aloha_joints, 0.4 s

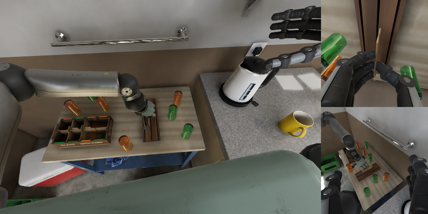R joints 70 135 -49 136 -15 52 -171, 353 -328 544, 57 69 -44, 79 -61 6, 126, tips 0 -75 145, 23 74 147, 0 74 147, -23 74 147. L joints 86 17 -106 108 -64 -28 80, 491 -18 106, 32 -17 -93, 14 98 -13, 0, tips 0 10 144, 23 -5 146, 0 -5 147, -23 -5 146. Torso joints 753. Base. Camera 123 -16 707, 54 -10 -83, -19 -98 0
[1.499, 0.301, -1.843, 1.891, -1.122, -0.484, 1.403, 0.00, 0.000, 0.010, 0.144, 0.023, -0.005, 0.146, 0.000, -0.005, 0.147, -0.023, -0.005, 0.146, 1.224, 2.355, -0.862, 2.371, -0.266, 0.901, -2.979, 1.00, 0.000, -0.075, 0.145, 0.023, 0.074, 0.147, 0.000, 0.074, 0.147, -0.023, 0.074, 0.147, 0.753, 0.000, 0.000, 0.000]

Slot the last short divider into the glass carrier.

[1.574, 0.546, -1.831, 2.085, -1.139, -0.432, 1.344, 0.00, 0.000, -0.013, 0.131, 0.023, 0.007, 0.140, 0.000, 0.009, 0.139, -0.023, 0.006, 0.141, 1.224, 2.355, -0.860, 2.370, -0.266, 0.902, -2.978, 1.00, 0.000, -0.075, 0.145, 0.023, 0.074, 0.147, 0.000, 0.074, 0.147, -0.023, 0.074, 0.147, 0.753, 0.000, 0.000, 0.000]
